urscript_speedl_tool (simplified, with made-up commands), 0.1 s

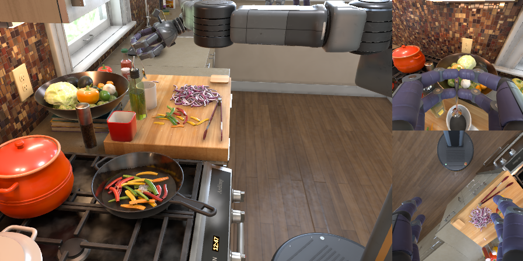R 317 269 1185, 0 100 0, -78 0 -62, 151, tips 22 -87 176, 22 87 176, -22 87 176, -22 -87 176. L -236 388 1172, -88 40 -26, -28 0 96, 0, tips 22 10 155, 22 -7 155, -22 -12 156, -22 9 156. Camera 687, 0 53 85, 100 1 0

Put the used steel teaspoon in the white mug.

right: speedl(in_tool([0.000, 0.000, 0.000, 0.00, 0.00, 0.00]), a=5)
right: rq_move(0)
right: set_thumb([0.000, 0.000, 0.000])
right: set_index([0.000, 0.000, 0.000])
right: set_middle([0.000, 0.000, 0.000])
right: set_ring([0.000, 0.000, 0.000])
left: speedl(in_tool([0.003, 0.020, 0.003, 0.02, 0.09, 0.05]), a=5)
left: rq_move(255)
left: set_thumb([0.000, 0.000, 0.000])
left: set_index([0.000, 0.000, 0.000])
left: set_middle([0.000, 0.000, 0.000])
left: set_ring([0.000, 0.000, 0.000])
